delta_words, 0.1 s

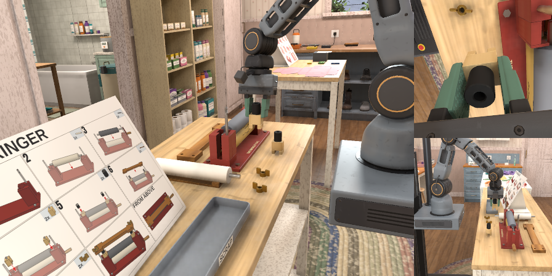R 123 260 910, -8 98 -19, -91 0 40, 32. Base. Camera 420, -2 34 94, 100 6 0

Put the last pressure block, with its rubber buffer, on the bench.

R right 18 down 52 near 4 tipaway 0 close 32
